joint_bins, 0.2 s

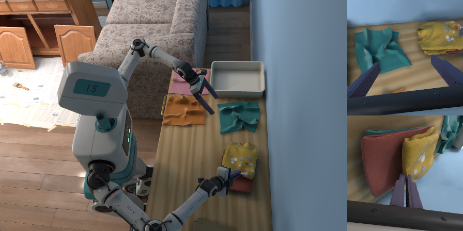R joints 80 44 -95 90 -105 26 -102, 646 -99 86, 58 54 -61, 17 65 74, 5. L joints 116 68 -115 110 -88 48 33, 557 262 189, 55 -33 -77, -24 -94 23, 128. Torso joints 307. Base. Camera 492 -780 1493, -9 60 -79, 99 0 -11

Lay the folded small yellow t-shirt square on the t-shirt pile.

126 135 128 130 135 124 119 7 128 128 128 128 128 128 128 255 128 128 128 128
